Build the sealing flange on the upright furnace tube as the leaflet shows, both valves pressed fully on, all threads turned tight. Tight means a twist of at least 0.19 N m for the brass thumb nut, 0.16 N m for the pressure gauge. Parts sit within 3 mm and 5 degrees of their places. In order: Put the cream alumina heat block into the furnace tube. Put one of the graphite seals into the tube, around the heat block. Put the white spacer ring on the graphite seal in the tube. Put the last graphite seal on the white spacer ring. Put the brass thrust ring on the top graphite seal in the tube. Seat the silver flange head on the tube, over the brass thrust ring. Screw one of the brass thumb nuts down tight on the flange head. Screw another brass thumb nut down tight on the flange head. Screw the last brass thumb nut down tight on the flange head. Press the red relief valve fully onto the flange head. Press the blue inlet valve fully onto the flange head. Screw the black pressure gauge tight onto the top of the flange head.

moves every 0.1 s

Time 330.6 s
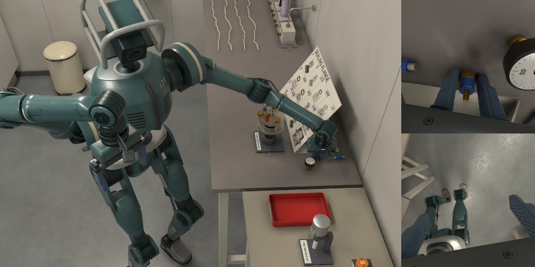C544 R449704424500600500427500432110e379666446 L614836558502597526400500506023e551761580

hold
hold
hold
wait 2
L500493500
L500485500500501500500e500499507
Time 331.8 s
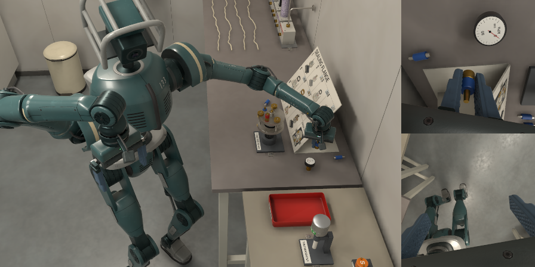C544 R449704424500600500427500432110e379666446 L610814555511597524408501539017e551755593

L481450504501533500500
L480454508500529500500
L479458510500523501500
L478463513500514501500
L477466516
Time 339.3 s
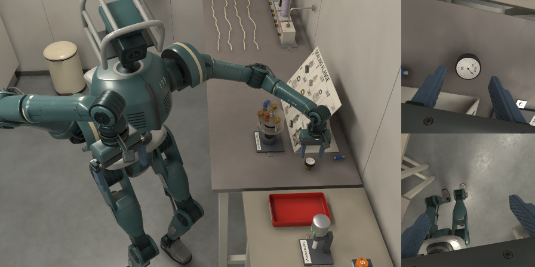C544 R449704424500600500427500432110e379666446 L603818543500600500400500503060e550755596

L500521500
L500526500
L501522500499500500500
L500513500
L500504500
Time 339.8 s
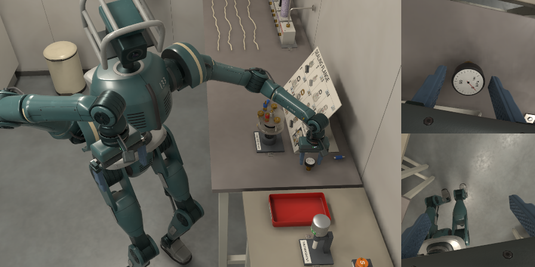C544 R449704424500600500427500432110e379666446 L603828543500600500400500503060e549759594

hold
L500500500500500500460
L500500500500500500460
L500500500500500500460
L500500500500500500460
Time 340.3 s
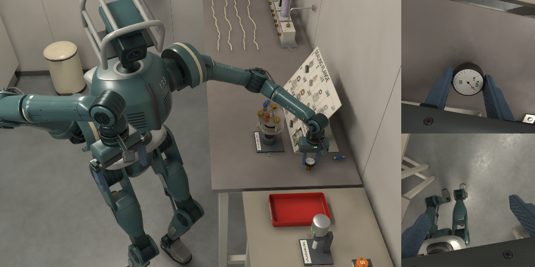C544 R449704424500600500427500432110e379666446 L603828543500600500400500503041e549759594

L500500500500500500490
L500500500500500500490
L500500500500500500490
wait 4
L499488501
L498474503500501500500
L494460508
L488453512500502500500
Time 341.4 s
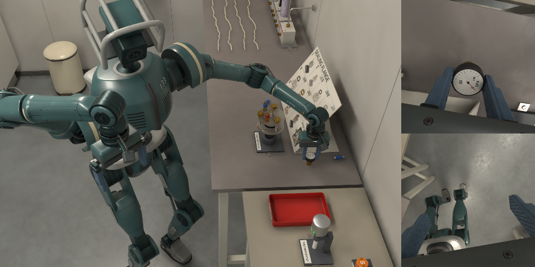C544 R449704424500600500427500432110e379666446 L602819545501600500400501504041e550754599

L485450515500503501500
L484449517500503501500
L484450517500503501500
L484451517500503501500
L484450517500503500500
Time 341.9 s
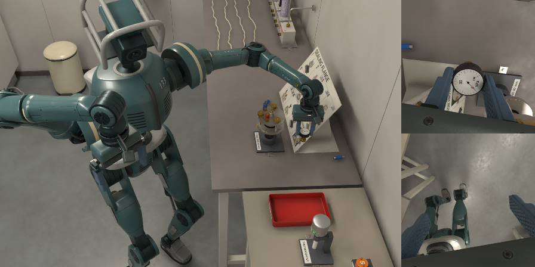C544 R449704424500600500427500432110e379666446 L594793553500600500400500510041e548738613

L482451518500503500500
L479455522
L476459526
L472469532
L468479537
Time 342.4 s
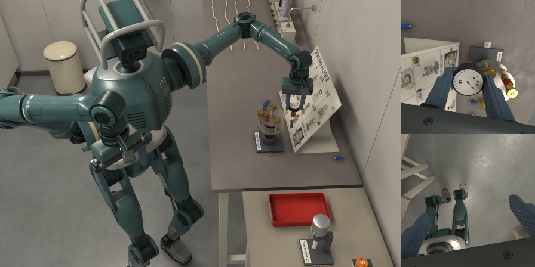C544 R449704424500600500427500432110e379666446 L584772564501600500401501512041e537711626

L466490540
L467500539
L474507532
L482509522
L491507511
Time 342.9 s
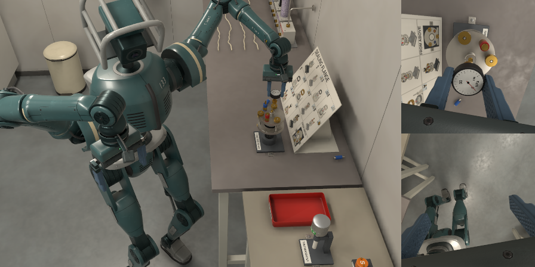C544 R449704424500600500427500432110e379666446 L568770582500600499401500512041e517692634

hold
hold
hold
L500509500
L501519500
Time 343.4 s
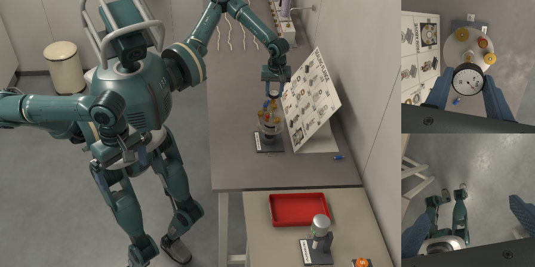C544 R449704424500600500427500432110e379666446 L567773584500600500401500512041e517692634

L501521500
L501518500501500500500
L500513500
L500510500
L500507500
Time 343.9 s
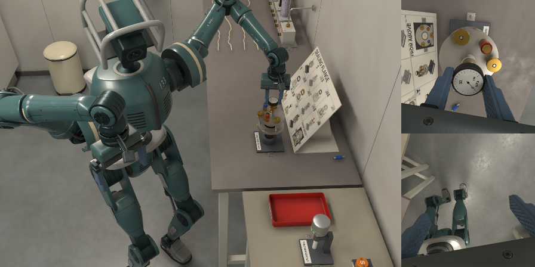C544 R449704424500600500427500432110e379666446 L567781584500600500401500512041e521694633

L500506500
L500504500
hold
hold
L501502500500519500500
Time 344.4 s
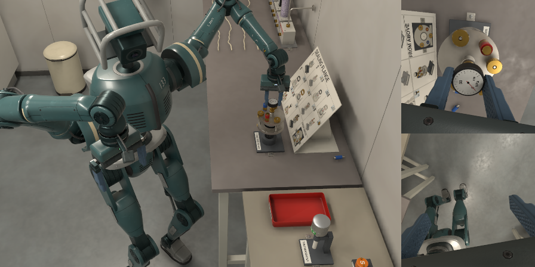C544 R449704424500600500427500432110e379666446 L567783584500600500401500515041e521694633

L501502500500539500500
L501502500500548500500
L500502499500550500500
L500502499500550500500
L500502499500550500500
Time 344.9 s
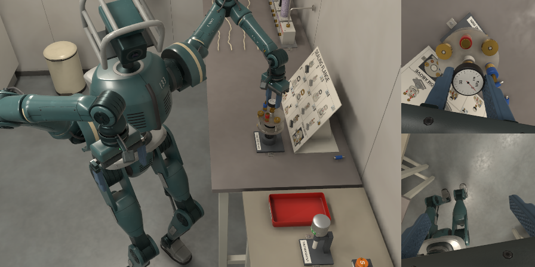C544 R449704424500600500427500432110e379666446 L567783584500600500446500584041e521696634

L500502500500549500500
L500502500500549500500
L500502500501549500500
L500502500501549500500e500508504
L500502500501549500500
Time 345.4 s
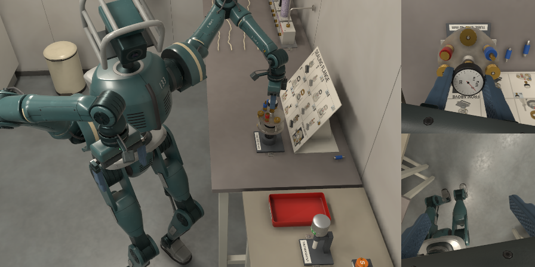C544 R449704424500600500427500432110e379666446 L567783584500600500530500595041e520698635

L500502500501546499500
L500502500500530499500
hold
L500502501501503500500
hold
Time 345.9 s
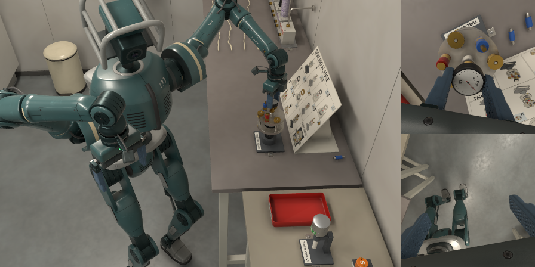C544 R449704424500600500427500432110e379666446 L567783584500600500562500579041e520699636

hold
L500502500500500500510
hold
hold
hold
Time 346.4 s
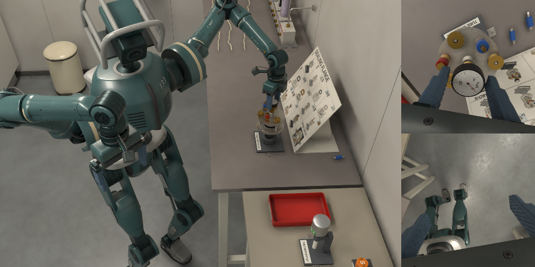C544 R449704424500600500427500432110e379666446 L567783584500600499562501579051e520699636

L499499501501496500500
L500500501501477500500
L501500501500456500500
L501500500499445499500
L500500500500443500500
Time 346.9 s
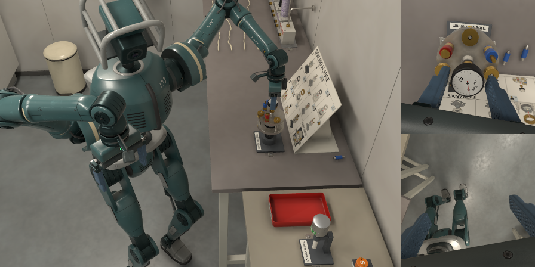C544 R449704424500600500427500432110e379666446 L567783584501600500504500600051e521698635

L499500500500443500500
L500500500500442500500e500498499
L500500500499443500500
L500500500499443500500
L500500500500442500500
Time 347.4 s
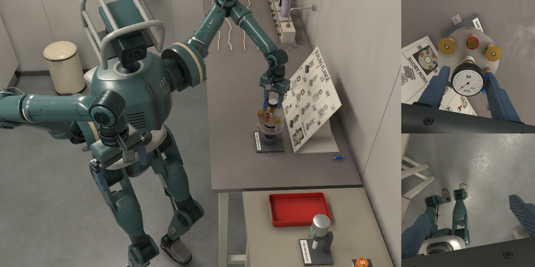C544 R449704424500600500427500432110e379666446 L567783584500600500422500562051e521696634

L500500499500443500500
L500500500500443500500
L500500500500443500500
L500500500499443500500e500496498
L500500500499443500500
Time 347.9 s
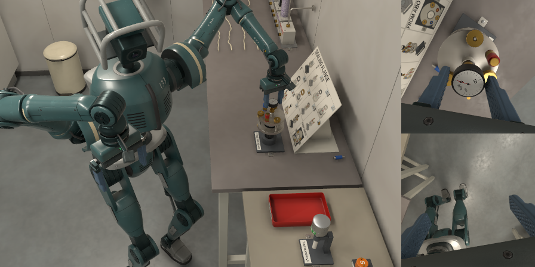C544 R449704424500600500427500432110e379666446 L567783584500600500407500464051e521693632

L500500500500443500500
L500500500500443500500
L500500500500443500500
L500500500500443500500
L500500500500444500500e501494496
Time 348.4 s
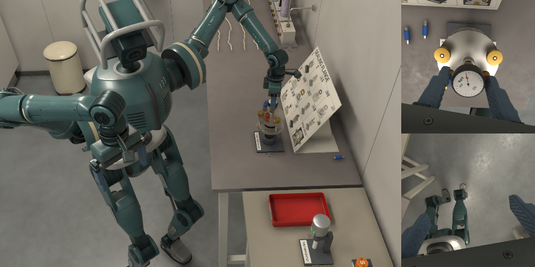C544 R449704424500600500427500432110e379666446 L567783584500600500494500400051e522688630

L500500500500443500500
L500500500500443500500
L500500500500443500500
L500500500500443500500
L500500500500443500500
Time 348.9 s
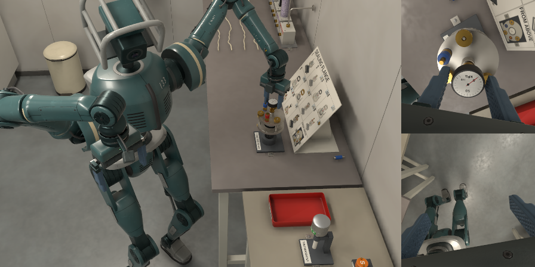C544 R449704424500600500427500432110e379666446 L567783584500600500576500435051e523684626

L500500499499442500500e501489491
L500500500499442500500
L500500500500443500500
L500500500500447500460
L500500500500465500460
